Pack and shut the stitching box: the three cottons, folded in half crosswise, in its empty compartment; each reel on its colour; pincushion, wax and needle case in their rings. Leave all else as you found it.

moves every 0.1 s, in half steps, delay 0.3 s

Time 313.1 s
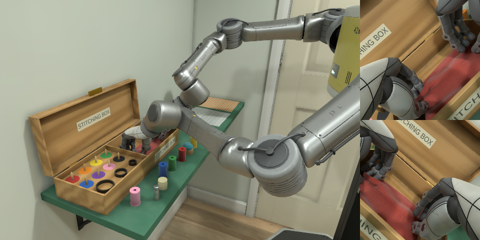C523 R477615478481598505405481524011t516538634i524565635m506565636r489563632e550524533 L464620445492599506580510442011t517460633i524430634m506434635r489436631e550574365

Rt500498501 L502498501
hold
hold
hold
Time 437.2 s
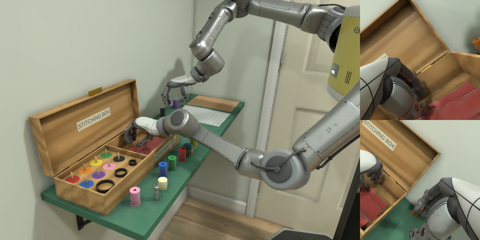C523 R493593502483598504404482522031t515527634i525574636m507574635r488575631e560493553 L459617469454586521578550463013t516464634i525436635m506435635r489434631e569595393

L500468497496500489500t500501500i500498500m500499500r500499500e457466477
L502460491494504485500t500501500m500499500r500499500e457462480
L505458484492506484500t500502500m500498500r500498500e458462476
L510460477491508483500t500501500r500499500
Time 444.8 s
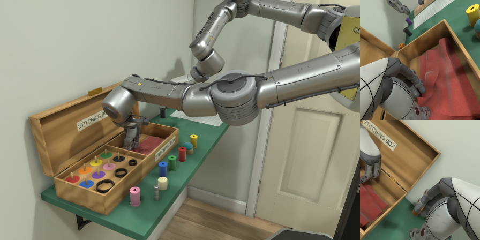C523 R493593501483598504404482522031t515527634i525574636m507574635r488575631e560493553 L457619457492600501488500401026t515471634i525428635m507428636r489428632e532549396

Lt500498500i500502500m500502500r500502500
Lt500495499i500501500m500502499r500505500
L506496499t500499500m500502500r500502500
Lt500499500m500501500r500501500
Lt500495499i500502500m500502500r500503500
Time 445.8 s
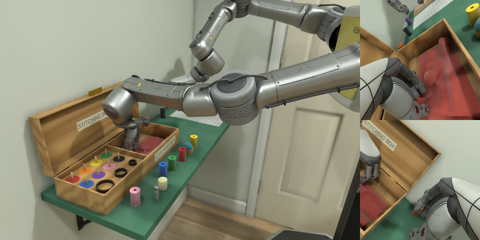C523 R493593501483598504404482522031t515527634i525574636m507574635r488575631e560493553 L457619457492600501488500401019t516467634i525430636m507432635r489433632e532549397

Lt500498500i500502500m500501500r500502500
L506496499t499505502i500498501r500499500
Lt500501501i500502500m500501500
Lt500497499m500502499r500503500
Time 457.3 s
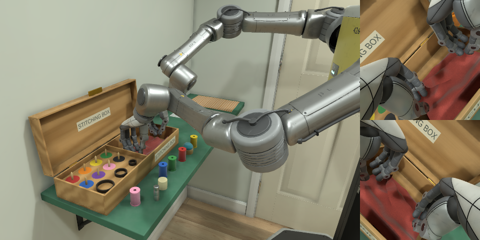C523 R479613479508600498403508523000t518547630i524559633m507563634r489565631e548514530 L464615448506600495577492437010t516463634i525436635m507436635r489436632e541563370

R502508501t499497501i500501500m500501500 L503506500
R503508502t500504499i500498499m500499500 L503508500
R504506501t500498501i500502501 L502506501
R503506500i500502501 L502506501
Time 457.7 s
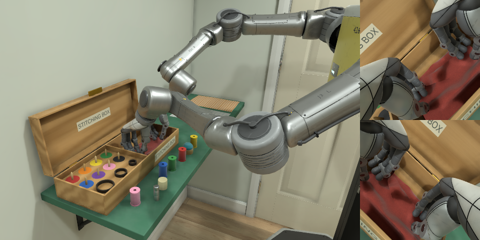C523 R479617478508600498403508523008t517539633i525562635m507565635r489565631e548516529 L465617448507600495580491440010t516463634i525436635m507436635r489436632e542564371

R503506500 L503506500
R503504500
hold
hold
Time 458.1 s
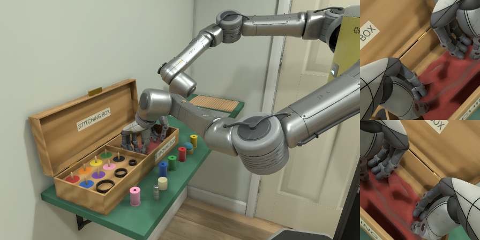C523 R479619479508600498403508523010t516538634i525564636m507564635r489565631e548517528 L465619448507600495580491440010t516463634i525436635m507436635r489436632e542565371

hold
hold
R503498502
hold
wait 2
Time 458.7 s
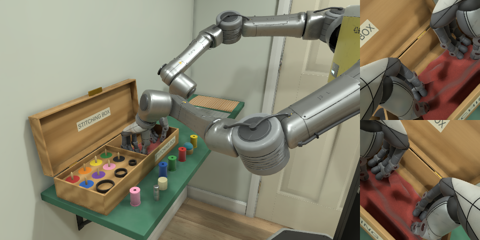C523 R479619479508600498403508523010t516537634i525564636m507564635r489565631e548518528 L465620448507600495580491440010t516463634i525436635m507436635r489436632e542565371

R502500501 L502500501
R502502501 L499502502
R499502502498500499500 Li500499501
R498500503 L499500502
R495500504i501501500 L495500504
R492500504 L492500504i500497501
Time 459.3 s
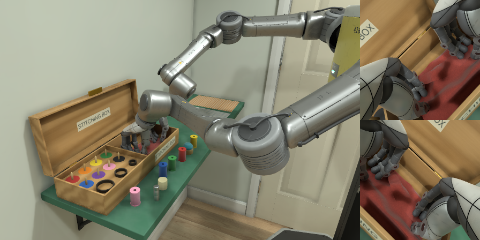C523 R479619479508600498403508523010t516537634i525564635m507564635r489565631e548518528 L465620448507600495580491440009t516463634i525437635m507437635r489436632e542565371

R491500506 L489500504
R490500507i500502500m500500501 L488500506i500496501
R488500506 L488500506i500496501
R488500506i500503501m500501501 L488502506i500495501
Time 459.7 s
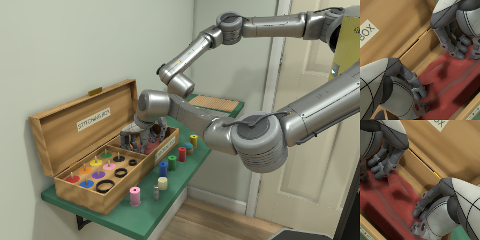C523 R477620479508600498403509523010t516537634i525563635m507564635r489565631e548519528 L463620449507600495580491440009t516463634i525438635m507437635r489436632e541564373

R487500507 L488502506
R487500507 L488500506i501495501
R488500506m500502501 L488500506
R492500504m500503501 L491502506
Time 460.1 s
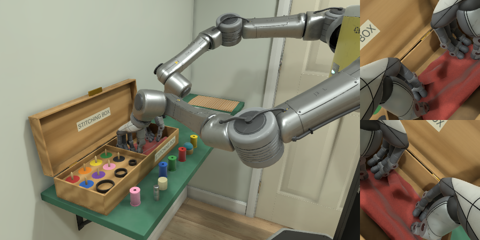C523 R474620481509600498403509523009t516537634i525563635m507563635r489565631e548520528 L460620450507600495580491440009t516463634i524438635m507437635r489436632e540563376

R495500504i500503501 L496502505i501496501
R498500503 L499500502
hold
Rm500502501
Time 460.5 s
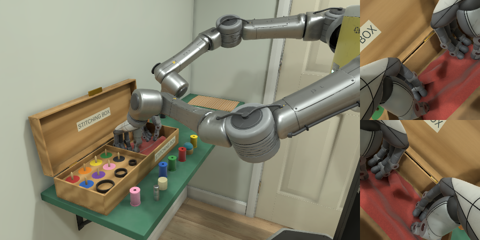C523 R472620481508600498403509523010t516537634i525564635m506563635r489565631e548521527 L458620451507600495580491440010t516463634i525437635m507437635r489436632e539562379

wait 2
R503498502t500499500i501503501m500503501r500501500 L503498500t500501500i500495501m500498500r500499500
R504494501502500501500t500498500i501504501m500504501r500502500 L503494500502500501500t500502500i500494501r500498500
R504488501500500503500i500505501m500505501 L506488499t499503500i500493501m500497500r500497500
R506480499500500503500 L507480498502500504500i500496500
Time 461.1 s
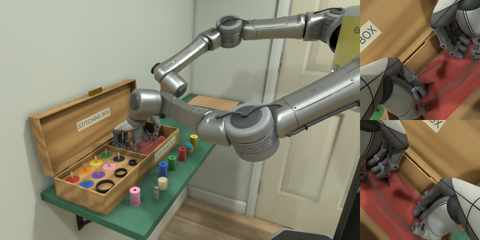C523 R471619482508600498403509523011t516537634i525565635m506565635r489565631e548521527 L457619451507600495580491440011t516463634i525435635m507436635r489435631e539562379

R507474498500500503500t500497500i500502500m500502500r500503500 L508476499502500504500t499504500m500496500r500495500
R510474497502500504500t500498500i500499499m500499499r500502500 L508476499502500504500t500502500i500503499m500498500r500498500
R512480497502500504500t499496500i500501499m500501499r500504500 L510482497502500504500t499504500i500499499m500496500r500496500
R514484495501500506500t500499500i500500499m500500499r500501500 L512490497503500502500t500502500i500500499m500498500r500499500
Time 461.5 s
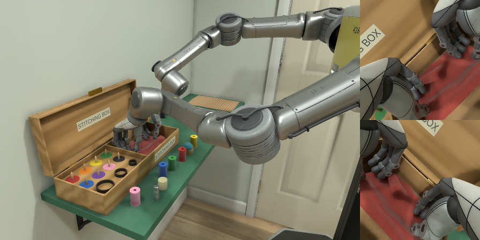C523 R472616482506600498403507523018t516535634i525570636m506569636r488567631e548518528 L458616451505600496580494440020t516467634i525428636m507432635r489432631e540562376

R519492495501500506500t499496500i500503500m500503500r500503500 L517494498505500504500t499505500i500496500m500495500r500496500
R525496494501500506500t500498500i500501500m500501500r500501500 L517496498504500505500t500502500i500499500m500498500r500498500
R527498491502500507500t499496500i500504500m500504500r500504500 L518500496502500504500t499504500i500496500m500496500r500495500
R526498492502500507500t500499500i500501500m500501500r500501500 L515498497502500504500t500501500i500498500m500499500r500498500
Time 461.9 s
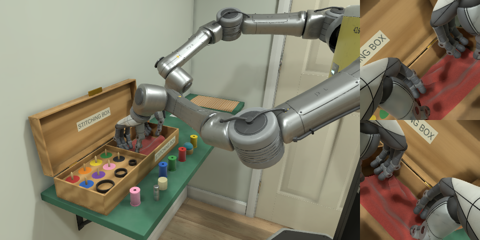C523 R474613481502600499403503523022t515531634i525570635m506570635r488571631e548514529 L460614450502600499580497440026t515470634i525428635m507428635r489428632e541564372

R523502493501500506500t499497500i500504500m500504500r500504500 L516500495503500502500t499504500i500495500m500496500r500496500
R522506494501500506500 L517500498505500504500t500502500i500499500m500499500r500499500
R515512497502500504500 L514504498504500505500t499505500i500496500m500496500r500496500
R508518499 L511510498502500504500t499507500i500494500m500493500r500493500
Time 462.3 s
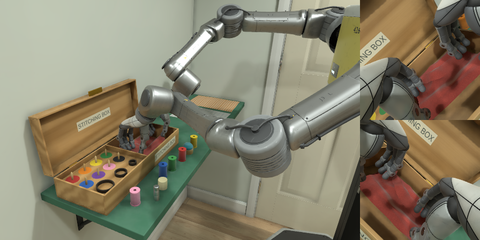C523 R479613479497600500403497523028t515528634i525573635m506573635r488574631e548512530 L463614450499600501580501440033t515474634i525424635m507425635r488424632e543566369

R506518499502500501500 L507514500i500494500
R503516500 L504516501502500501500
R502510501 L503512500
R502504501 L503508500
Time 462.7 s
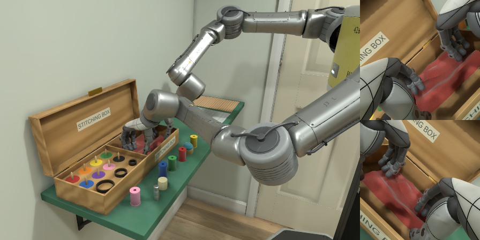C523 R481617478495600501403495523033t515526634i525575635m506576635r488576631e548514529 L465616449497600503580504440047t513481634i525418635m507418635r488417632e546569367

hold
hold
hold
hold
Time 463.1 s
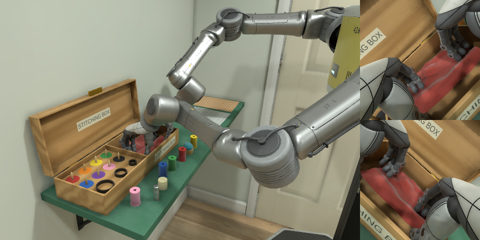C523 R480619478495600501403495523033t515526634i525575635m506576635r488576631e548515528 L465619449496600503580505440049t513482634i525417635m507417635r488416632e547570367

hold
L502498501
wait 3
R504502501 L502500501
R504504501 L502502501500500503500
R503506500 L504504501
R502504501 L504504501
hold
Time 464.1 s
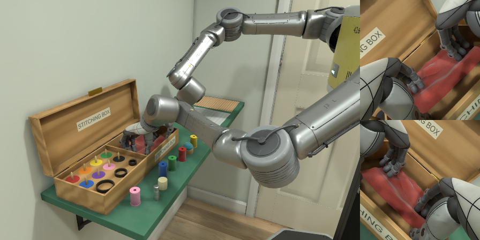C523 R481619478495600501403495523033t515526634i525575635m506576635r488576631e548515528 L465619449496600503580505440049t513482634i525417635m507417635r488416632e547571367

hold
R502502501
L502502501
R503504500
L503504500t500498500r500503500
Rt500499500 L504504498t501493499i500502500m499501500r500506500
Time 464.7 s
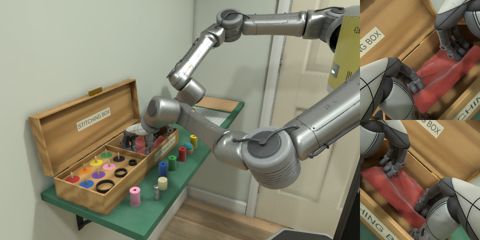C523 R480620478495600501403495523033t515526634i525575635m506576635r488576631e548516528 L465619449495600503580506440049t513482634i525417635m507417635r488416632e547571367

L505504496t501488499i499505500m499503500
L505504496t501483497i499508499m500504499
Lt501483497i499508499m500505499r500502500
R502504501 Lt499506501i501499500m500501500r500499500
L502502501t497514503i501496501m500500501r500498500
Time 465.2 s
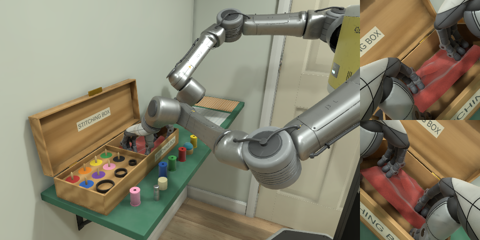C523 R481620478495600501403495523032t515527634i525575635m506576635r488576631e548516528 L465620449496600503580505440039t514475634i524421635m506419635r488421632e547571367

R504506501 Lt497517503
Lt497515502
R502506501 L504506498t498514501
Rt500500501i500499500m500498500r500498500 Lt499505501i500501500m500502500r500502500
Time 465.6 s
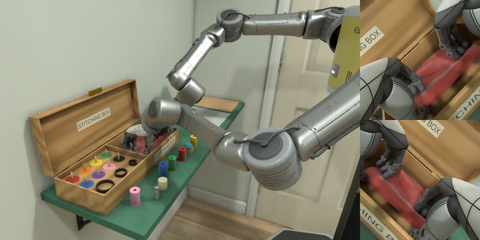C523 R480620478495600501403495523033t515526634i525575635m506576635r488576631e548516528 L465620449495600503580506440033t515471633i525422635m506421635r488421632e548571367

Rt500502500m500499500r500495500 Lt500498500m500501500r500505500
Rt500508498i499496499m500498499r500494500 Lt501491499i499504500m500502500r500505500
Rt501514497i499492499m500496499 Lt501485497i499507499m500503499r500504500
R500506500500500503500t501512497i499494499m500497499 Lt501486497m500503499
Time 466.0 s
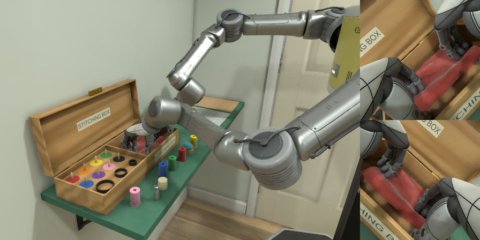C523 R481620478495600501403495523031t515527634i525575635m506575635r488575631e548516528 L465620449495600503580506440039t514477634i525422635m506422635r488421632e547571367

Rt500511498i500495499m500497500r500498500 L500506500t501487497i500506499m500504499r500503500
Rt500508498i500495499m500496500r500497500 Lt500491498i500505499m500504499
Rt499506499 Lt499497500i500503500m500503500r500503500
R504500501t499501500i500498500r500497500 Lt499502501i500501500r500503500
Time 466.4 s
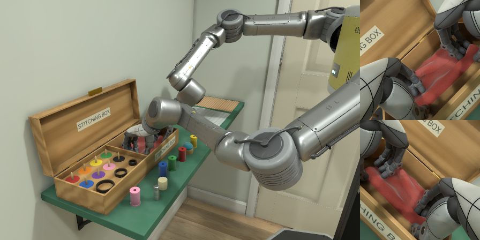C523 R480620478495600501403495523014t517539631i524568634m506571634r488570631e548516528 L465620449496600503580505440021t516464632i524428634m506425634r488427632e548572367

Rt498497502i500500501r500497500 Lt498504502i500499501m500501501r500503500
Rt498495502i500501501 Lt499503501
Rt498495502i500502501m500500501r501500500 Lt499503501r500502500
Rt498492502i501503501m500501501r500503500 Lt499501501i500501500m500502500r500502500
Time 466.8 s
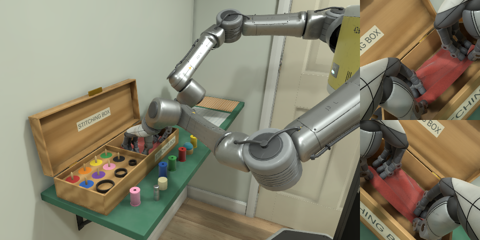C523 R480620478494600501403494523005t518544631i524564634m506567634r488566631e548516528 L465620449495600503580506440014t517460631i524431634m506428634r489430632e548572366

Rt498491502i501503501m500500501 Lt500495499i500504499m500503499
Rt499494502i501501501r499500500 L501502498t500491497i500507498m500505499
Ri500501500m500501500r500498500 Lt500491497i500506498r500501500
Rt500502500i499497499m500499500r500495500 Lt500494498i500504499m500503500
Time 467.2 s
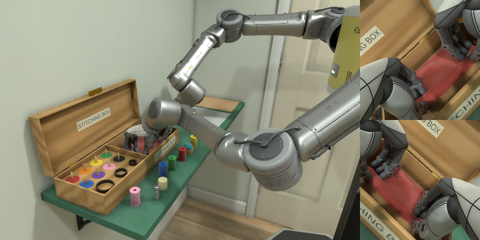C523 R480620478494600501403494523011t517539633i525566635m506568635r489567631e548516528 L465620449495600503580506440012t517460632i524432634m506430634r489433632e548572366

Rt500509498i499493498m500497499 Lt499496499m500502500r500502500
R502504501t501513496i499491498m500495499 Lt499496499i499503500m500502500
Rt500511496 Lt499496499i499504499m500502500r500502500
Rt500507497i499495498m500496499r500498500 Lt499495499r500502500
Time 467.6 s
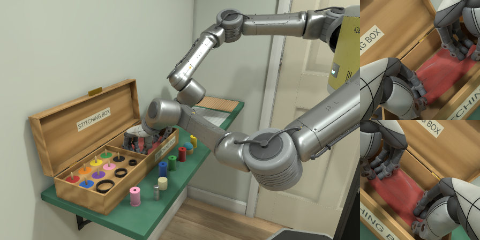C523 R480620478494600501403494523007t517542632i524563634m506566635r488563632e548516528 L465620449495600503580506440001t518453630i524437633m506434634r489435632e548572366

Rt500508497 Lt499495498i500504499m500502500
Rt500508497 Lt499494498i500505499r500502500
Rt500508497 Lt499494498m500502500
Rt500508497 L500502500t500494498
Rt500508497 Lt500494498i499506499m500502500r500501500
